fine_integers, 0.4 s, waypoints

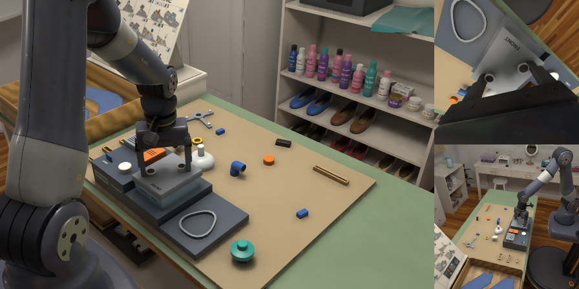R 401 151 117, 0 0 -100, -82 58 0, 93. Base. Camera -73 -506 716, 58 59 -56, 71 -71 -2
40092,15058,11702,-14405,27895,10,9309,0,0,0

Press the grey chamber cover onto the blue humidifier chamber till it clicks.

39954,14986,10033,-14386,27924,-6,8345,6,2,0
